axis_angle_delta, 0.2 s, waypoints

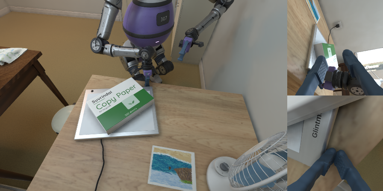R 423 -318 634, 21 -12 -97, -85 47 -24, 0. L 478 -117 808, 47 -88 -11, 5 -9 99, 29. Camera 891 -687 1298, -49 36 -80, 58 82 1

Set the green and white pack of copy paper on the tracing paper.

right position: 2.0 -1.2 -0.2; rotation: -0.37 -0.81 -0.45 2.0
left position: 0.0 0.0 0.1
